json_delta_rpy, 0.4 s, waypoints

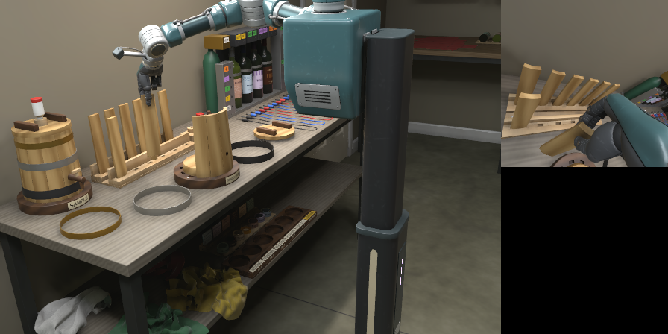R 692 -79 268, 1 1 -100, 79 -61 0, 6, tips 15 34 124, 24 56 125, 7 56 125, -10 41 57, -22 41 51. Base. Camera -405 1152 676, 47 -80 -37, -87 -49 -4

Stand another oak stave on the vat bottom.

{"arm": {"position": {"x": -72.8, "y": -5.6, "z": -0.5}, "rotation": {"roll": 0.3, "pitch": 0.8, "yaw": -29.7}, "grip": 0.00, "thumb": {"thumb_x": 2.0, "thumb_y": 15.0, "thumb_z": -5.0}, "index": {"index_x": -1.8, "index_y": -7.7, "index_z": -2.8}, "middle": {"middle_x": -0.8, "middle_y": -8.4, "middle_z": -3.8}, "ring": {"ring_x": 0.1, "ring_y": 1.9, "ring_z": -0.9}, "little": {"little_x": 0.4, "little_y": 0.1, "little_z": -0.3}}}
